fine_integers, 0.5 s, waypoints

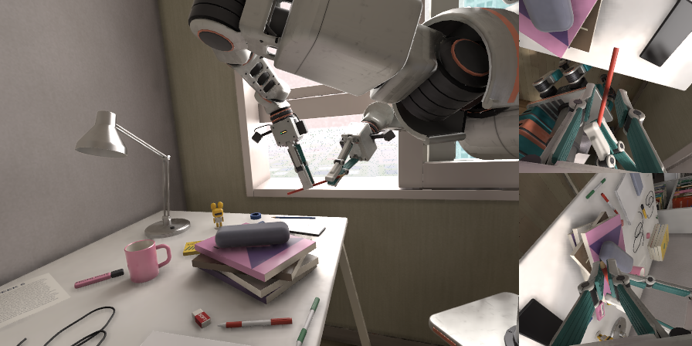R 381 320 209, -28 77 -58, -29 51 81, 7. L 418 378 204, -17 -26 -95, 84 -55 0, 33. Camera -301 705 379, 95 -25 -18, -27 -96 -9
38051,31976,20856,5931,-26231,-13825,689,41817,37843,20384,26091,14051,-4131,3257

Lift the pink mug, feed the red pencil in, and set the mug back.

38102,32031,20875,5758,-26201,-13896,0,42807,44268,24004,25516,15880,-2976,4404
